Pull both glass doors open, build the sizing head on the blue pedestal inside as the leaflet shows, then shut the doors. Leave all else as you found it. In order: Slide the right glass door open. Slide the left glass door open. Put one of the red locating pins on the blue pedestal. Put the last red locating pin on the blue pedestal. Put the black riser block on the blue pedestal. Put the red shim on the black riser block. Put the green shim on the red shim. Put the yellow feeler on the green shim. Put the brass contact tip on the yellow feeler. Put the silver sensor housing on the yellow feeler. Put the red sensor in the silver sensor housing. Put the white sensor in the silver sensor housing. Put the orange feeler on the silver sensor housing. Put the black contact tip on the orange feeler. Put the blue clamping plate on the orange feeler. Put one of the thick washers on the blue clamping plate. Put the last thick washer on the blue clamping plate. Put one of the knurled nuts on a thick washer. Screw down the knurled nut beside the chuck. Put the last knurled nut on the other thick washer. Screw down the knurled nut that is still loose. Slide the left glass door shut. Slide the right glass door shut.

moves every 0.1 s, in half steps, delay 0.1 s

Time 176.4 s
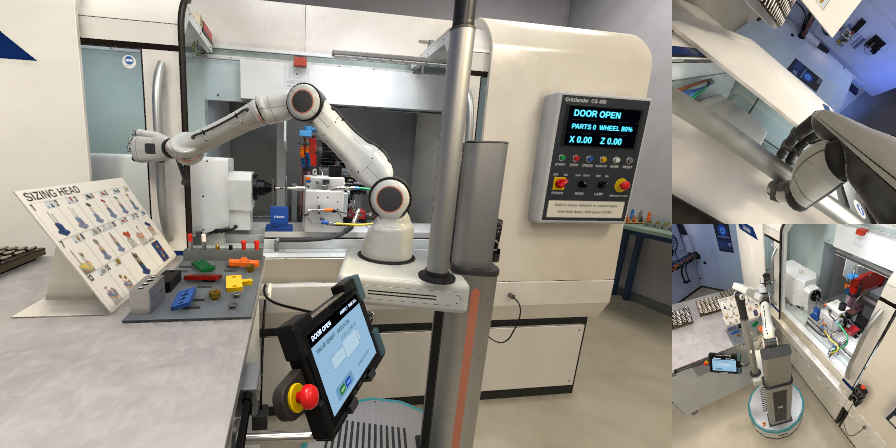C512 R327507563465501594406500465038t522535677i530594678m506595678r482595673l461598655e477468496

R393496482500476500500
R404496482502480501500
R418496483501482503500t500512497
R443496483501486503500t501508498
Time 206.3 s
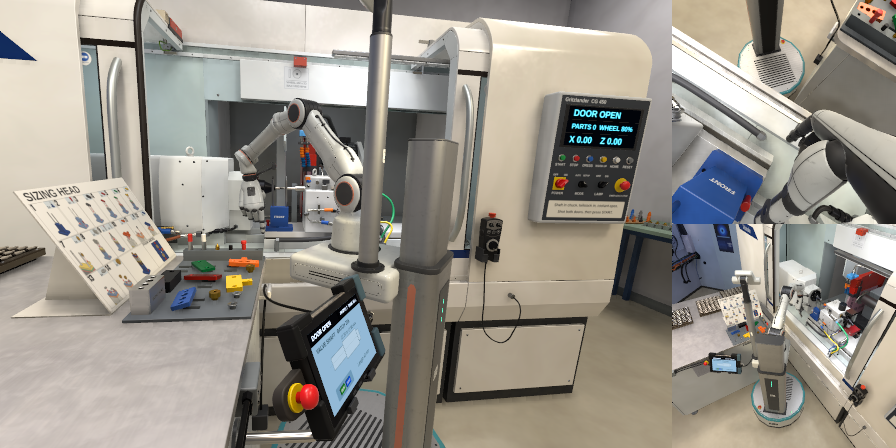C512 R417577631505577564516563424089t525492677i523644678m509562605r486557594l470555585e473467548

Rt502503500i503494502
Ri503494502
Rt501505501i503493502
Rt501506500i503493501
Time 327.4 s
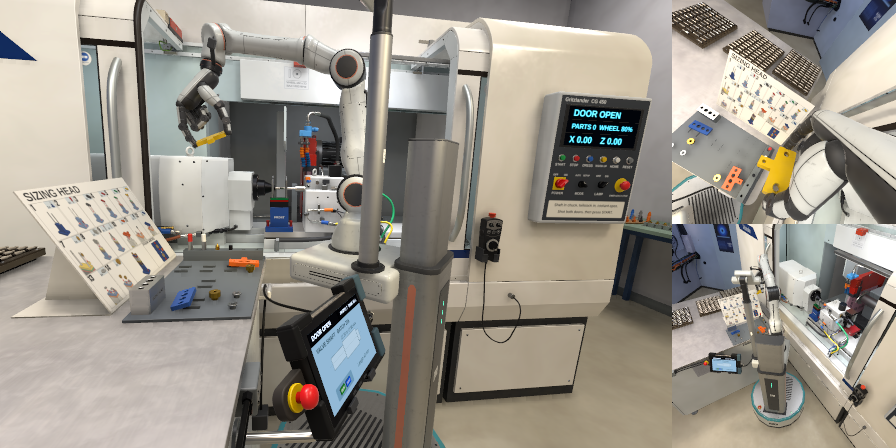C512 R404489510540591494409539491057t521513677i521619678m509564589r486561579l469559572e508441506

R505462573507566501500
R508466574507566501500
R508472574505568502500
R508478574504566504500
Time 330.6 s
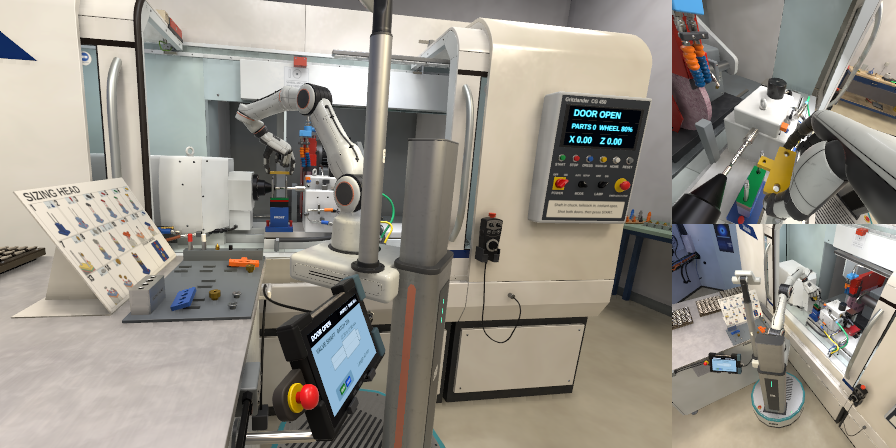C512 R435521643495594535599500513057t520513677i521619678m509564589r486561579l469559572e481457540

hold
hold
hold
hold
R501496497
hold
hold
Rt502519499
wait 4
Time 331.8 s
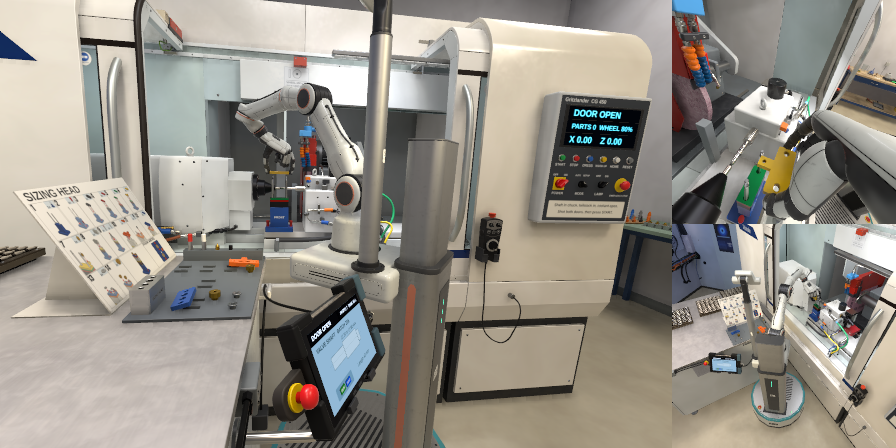C512 R435521642495594535599500514057t521513677i521619678m509564589r486561579l469559572e481457540

hold
R498498514
R496500533
R495502547500502500500
R495502552500502500500
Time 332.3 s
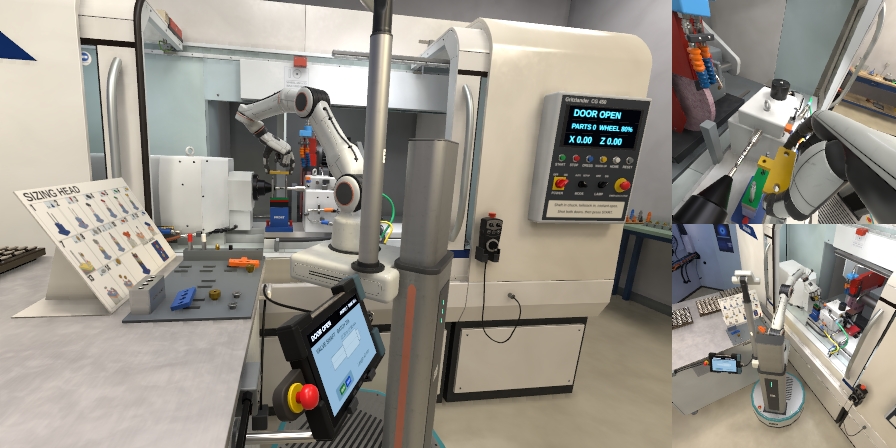C512 R434521646495594535599500514057t521513677i521619678m509564589r486561579l469559572e479459542

R498506541
R498512528
R499514512
R501516502
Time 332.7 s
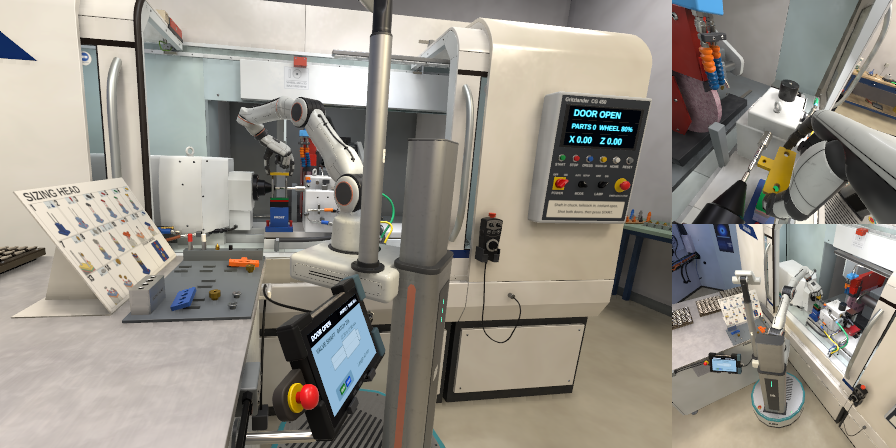C512 R433524656496594534599500512057t521513677i521619678m509564589r486561579l469559572e475466549

R503518496
R503518496
R501518497
R501522497
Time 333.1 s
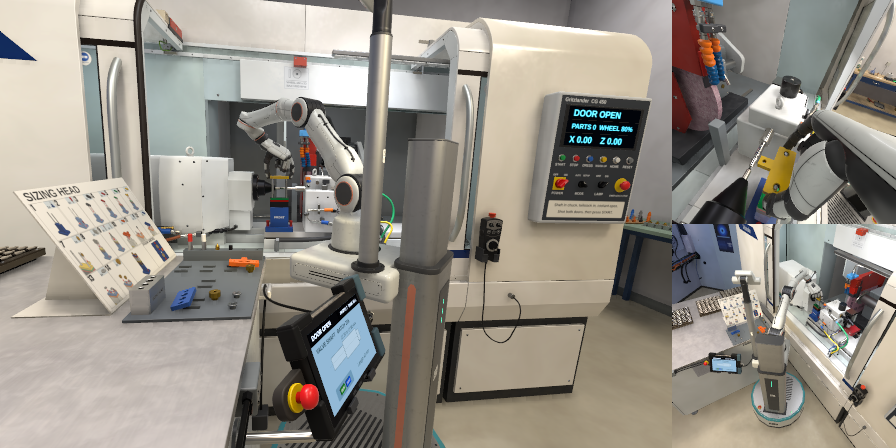C512 R433528656495594535599500513057t521513677i521619678m509564589r486561579l469559572e475466549

R501528497
R501534497
R501532497
R503524496
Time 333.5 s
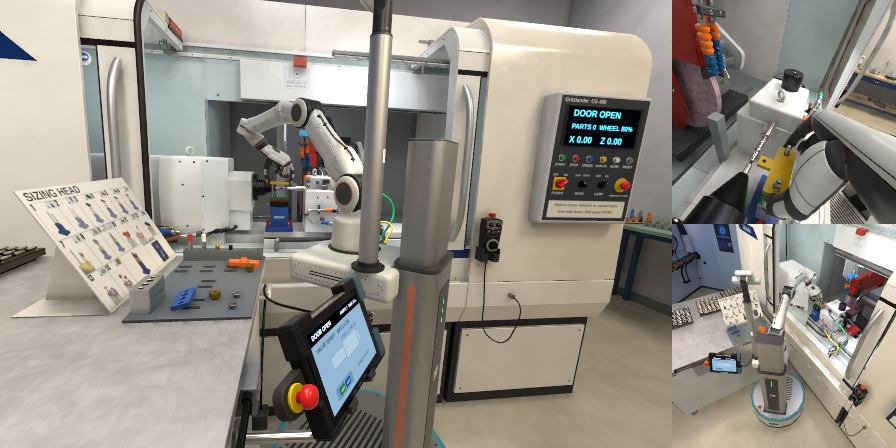C512 R433535656496594535599500513057t521513677i521619678m509564589r486561579l469559572e475467550

R503512496
hold
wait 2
R501500497
R501506497
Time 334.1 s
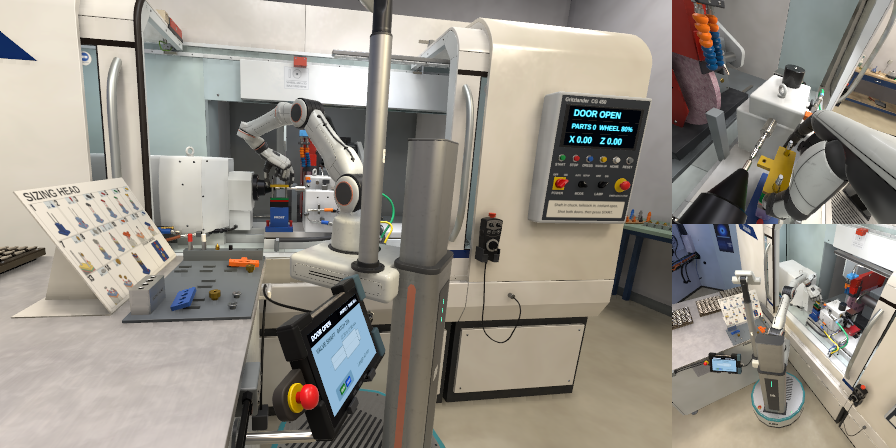C512 R433538656495594535599500513057t521513677i521619678m509564589r486561579l469559572e475467550

R501510497
R503510496
R503508496
R501506497
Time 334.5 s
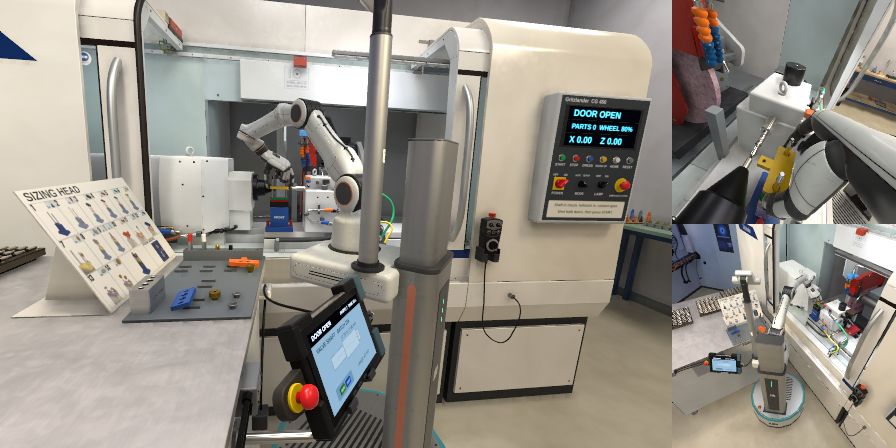C512 R433540656496594535599500513057t521513677i521619678m509564589r486561579l469559572e475467550

R501508497
R501508497
R501508497
R503506496
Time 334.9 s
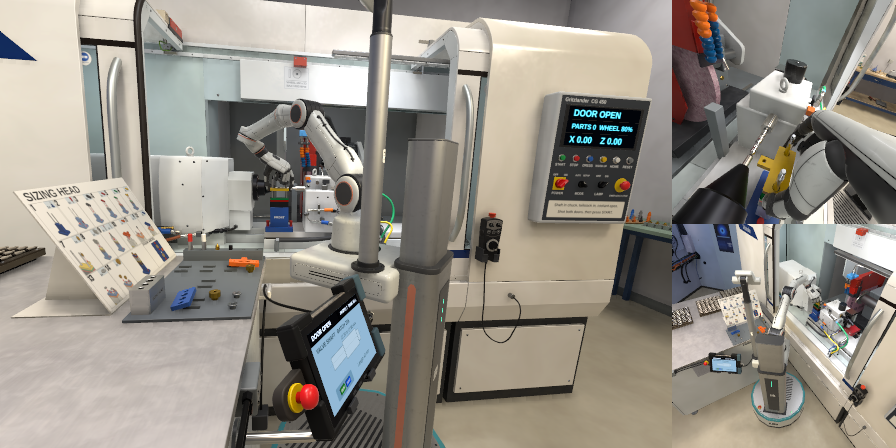C512 R433543656495594535599500513057t521513677i521619678m509564589r486561579l469559572e474467550

R503508496
R501508497
R501510497
R501508497
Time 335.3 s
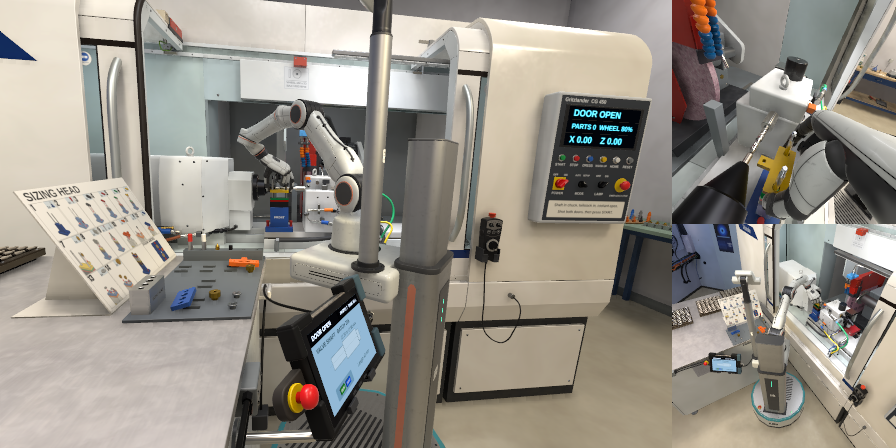C512 R433545656495594535599500513056t521513677i521619678m509564589r486561579l469559572e474468551

R501508497
R501508497
R502508499
R502508499
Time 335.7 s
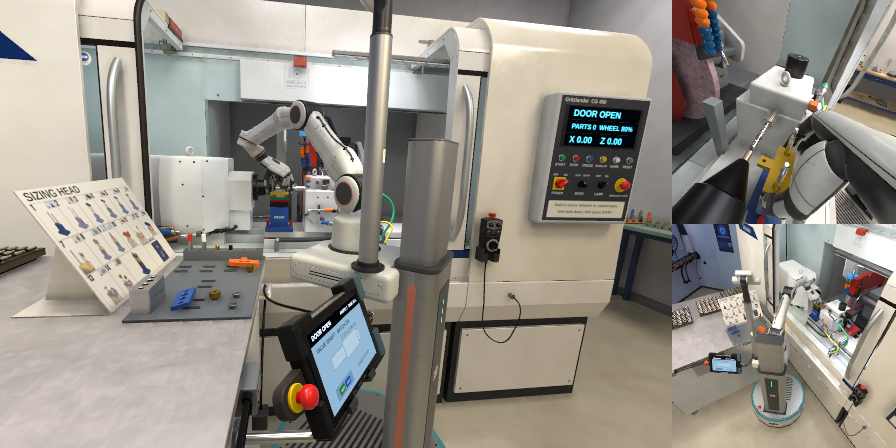C512 R433548656495594535599500513056t521513677i521619678m509564589r486561579l469559572e474468551

R501508497
R501508497
R501508497
R501508497
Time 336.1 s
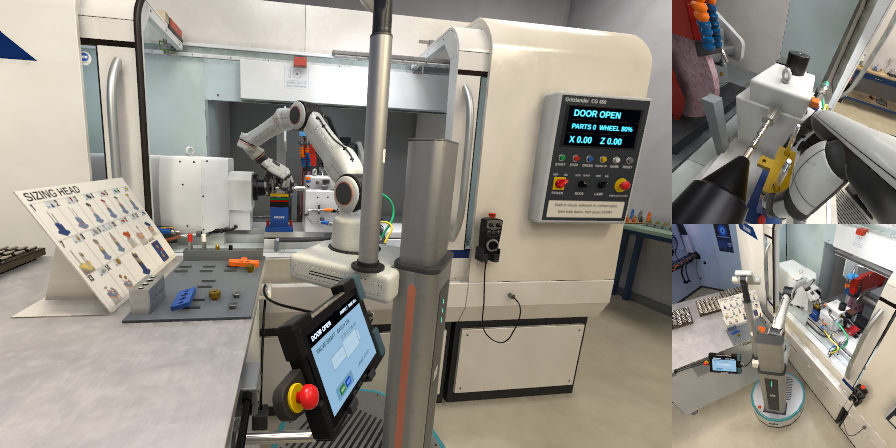C512 R433550656495594535599500513056t521513677i521619678m509564589r486561579l469559572e474469551

R502506499
R502504499
R503502496
hold
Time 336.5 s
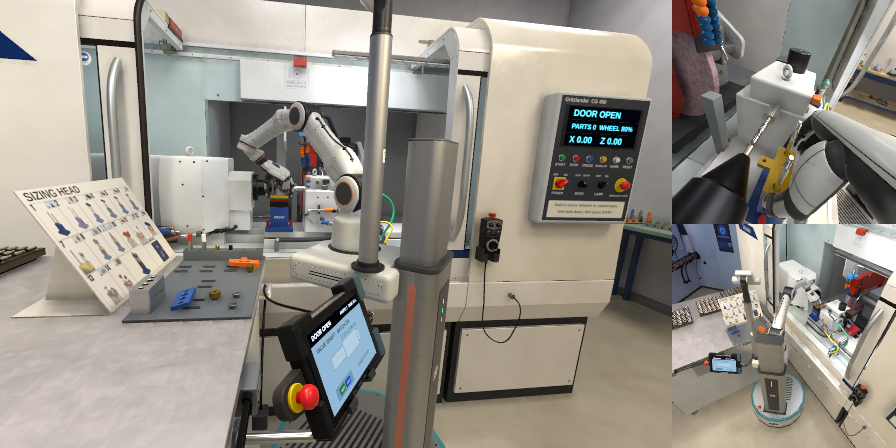C512 R433552656495594535599500513057t521513677i521619678m509564589r486561579l469559572e473469552

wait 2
R502498499t500510500i500489500
Rt500501500i500499500
Rt500499500i500501500
Rt500499500i500501500
Rt500498500i500502500
Rt500498500i500502500
Rt500493500i500507500m500499505r500499502l501498503
Rt500494500m500498510r500497509l501496504
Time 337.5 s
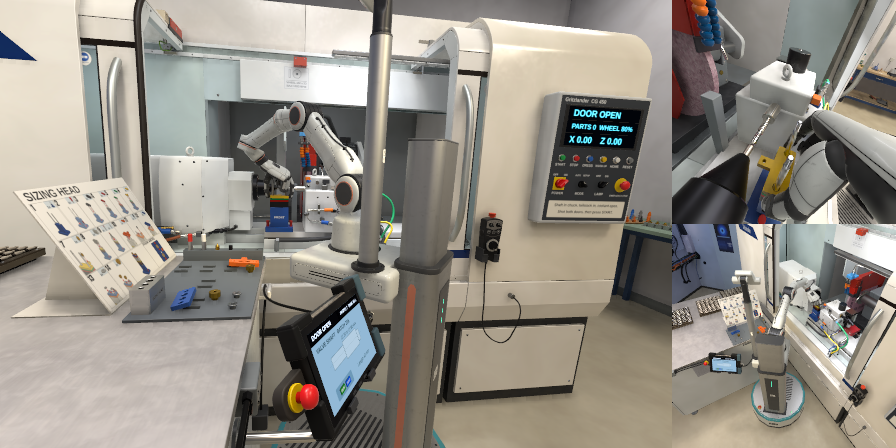C512 R433552656495594535599500513061t521510677i521622678m509564589r486561579l469559572e473469552

Rm500498511r500499507l501498507
Rm500500509r500499504l500499505
R503496492m500500506r500500503
R504494480l500500502
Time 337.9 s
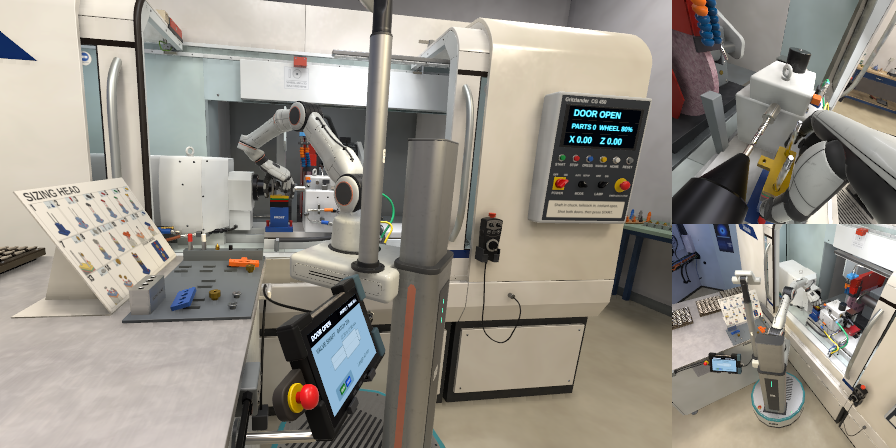C512 R433552656495594535599500513069t521505677i521628678m509561601r486559587l470556579e473469552

R505488460m500500502r500500503l501500502
R509482433r500500503l501500502
R511478419r500500503l501500503
R513478418
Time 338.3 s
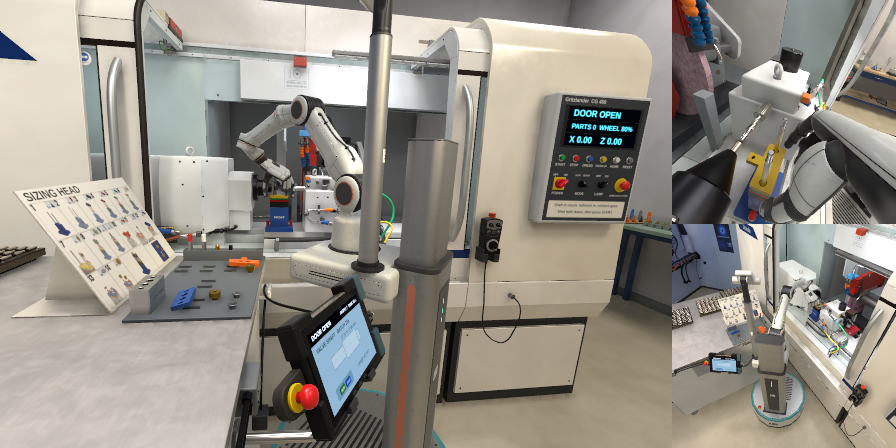C512 R434550647495594535599500513069t521504677i521628678m509562605r486558591l470556582e476463546

R511482428r500499502l500500502
R511484437
R508488454
hold
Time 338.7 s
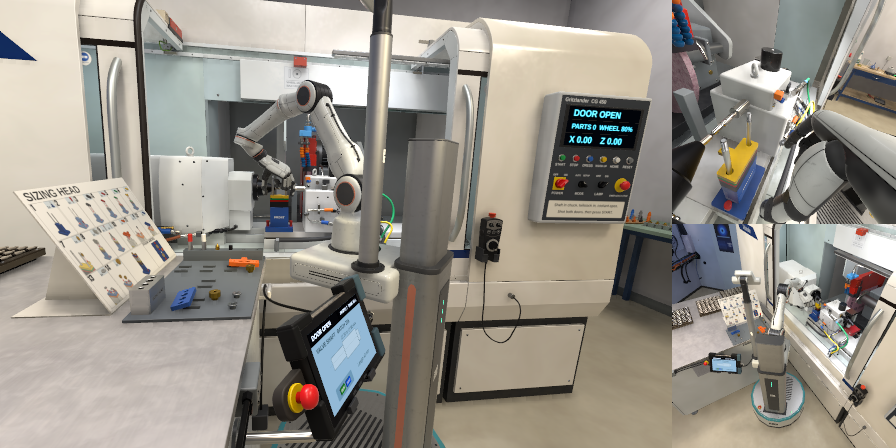C512 R436546633495593536599500513069t521504677i521628678m509562605r486558593l470556584e482455536

R502500495
hold
R502498499
R500494496498494501500t500503500i500496500
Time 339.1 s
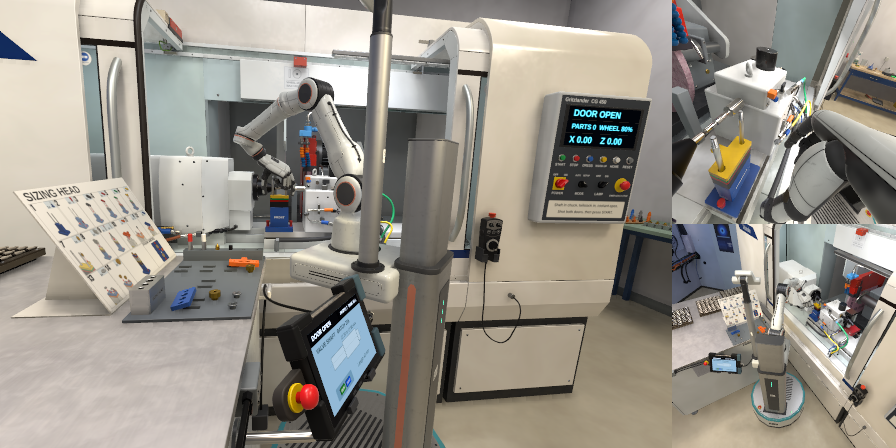C512 R436545629495594535599500513069t521504677i521628678m509562605r486557594l470556585e482454534

R496488484494482501500t500509500i500491500
R491482473489466501500t500510500i500489500
R487474464486454503500t500510500i500489500
R483472457483446502500t500509500i500489500
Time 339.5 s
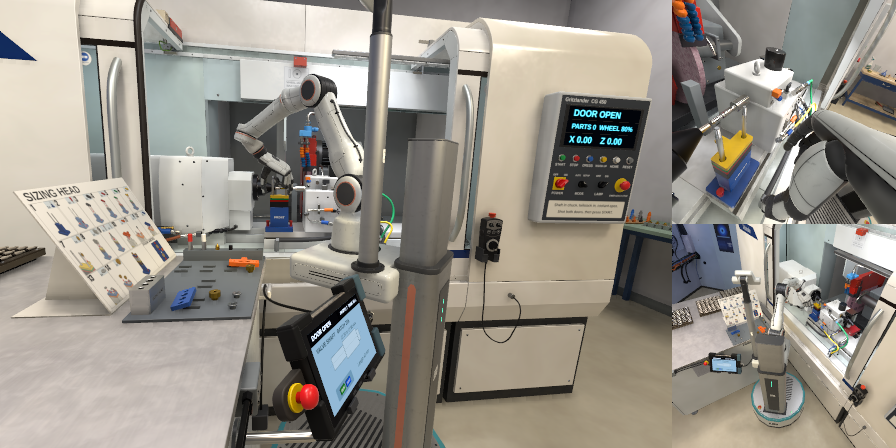C512 R435543626491595530596501526057t521512677i521620678m509562605r486557594l470556585e486451531

R480468454481440498500t500509500i500488500
R479468453480436496500t500509500i500488500
R480470452482436495500t500510500i500487500
R480472452483436493500t500510500i500487500
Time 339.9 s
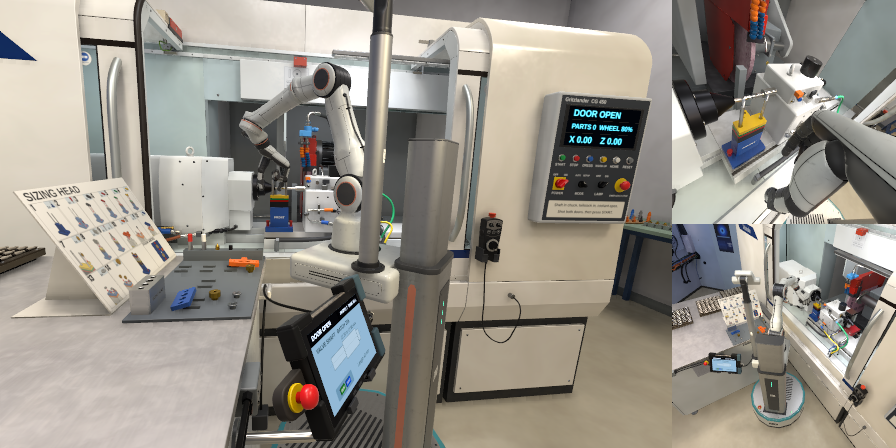C512 R430538615483598510576507565039t521523677i521605678m509562605r486557594l470556585e497445522

R480472452485436492500t500511500i501486500
R481474449484434490500t500511500i501487500
R483476448486434489500t500512500i501493500
R485480447488434490500t500512500i500496500
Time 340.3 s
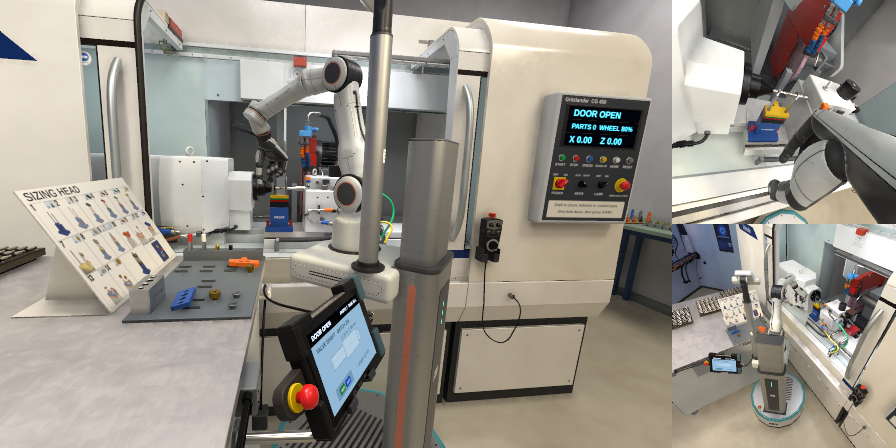C512 R425532604490599490537512592017t521536677i522588679m509562605r486557594l470556585e504442515

R489482447491434491500t500503499i500495499
R495486445493434490500t501510497i502487496m500500497r500500497l501500498
R497488445495434489500t500504500i500500499m499500500r499500500l501500500
R497492445495434489500t500508499i500496499m500500499r500500499l500500499
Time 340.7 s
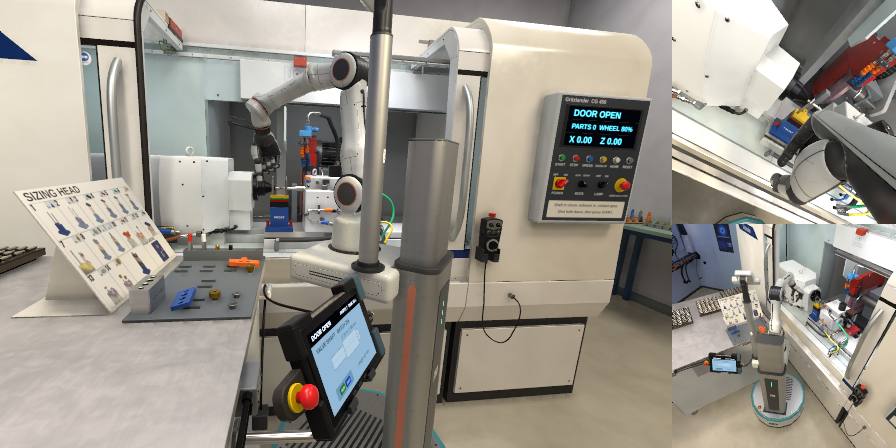C512 R424529593504598483495517598005t522546677i523582678m509562605r486557593l470556585e510441510

R498494447494434492500t501512496i502491497m500500496r500501496l500501497
R500500446494434492500t499498500i499505501m500500501r500500501l500500501
R501502448496434491500t499494502
R501506448496434491500l500500502
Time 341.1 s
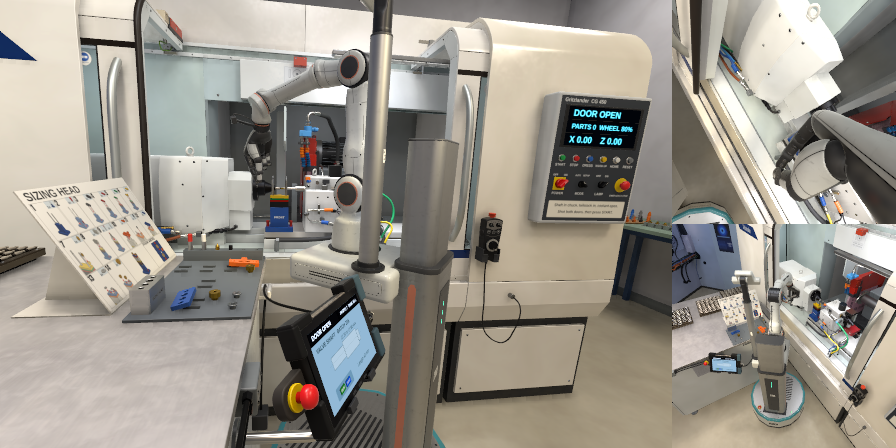C512 R424528580523597487445524580000t522555674i524575676m509562602r486558590l470556582e516440506

R502510450496434491500
R503512452496434493500i500501501
R502516450497434495500l501500500
R501518448496434496500
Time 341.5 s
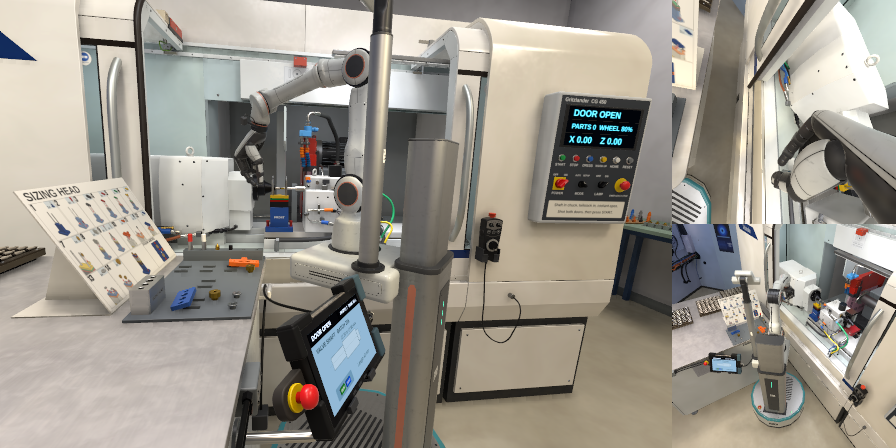C512 R424529570533594501415530543002t521549677i522583678m509562605r486557593l469556584e519440504

R501522448494434496500
R498524447492434497500
R497526445490434498500
R495530445488434499500
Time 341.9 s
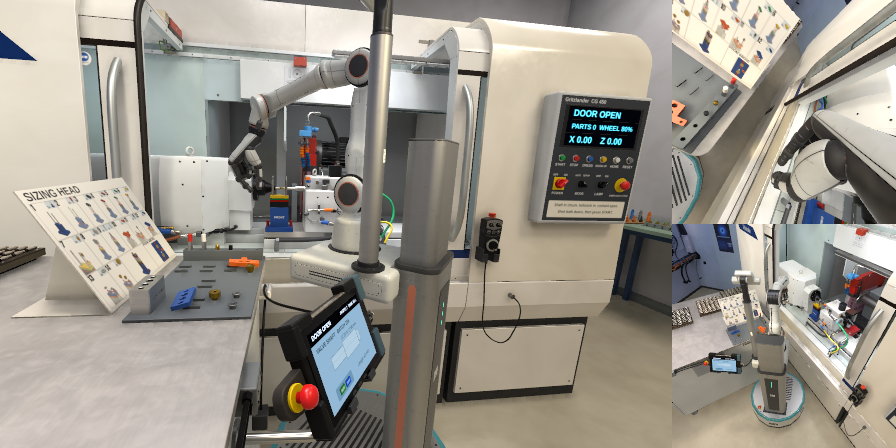C512 R424534560532593516406533495002t521549677i523583678m509562605r486557594l470556584e520440503

R493532441487434502500
R491532437485436505500
R489530434482434509500
R487532433481436512500
